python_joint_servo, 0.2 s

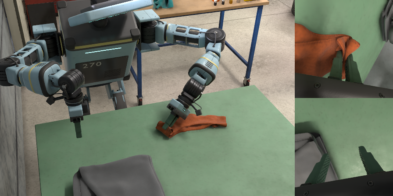R joints 133 33 -89 83 95 -95 -36, 598 -194 164, 9 -1 -100, -99 6 -9, 61. L joints 124 60 -110 108 115 -28 50, 543 185 30, 30 -69 -65, 25 -61 76, 8. Torso joints 351. Base. Camera 1702 -267 1091, -77 24 -59, 30 95 0
right.servo_j([2.318, 0.577, -1.562, 1.447, 1.653, -1.659, -0.633])
right.gripper.move(0.061)
left.servo_j([2.158, 1.053, -1.926, 1.889, 2.013, -0.490, 0.877])
left.gripper.move(0.008)
torso.move(0.351)
base.move(0.000, 0.000, 0.000)

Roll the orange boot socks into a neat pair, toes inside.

left.servo_j([2.136, 1.061, -1.907, 1.886, 2.040, -0.483, 0.843])
left.gripper.move(0.005)
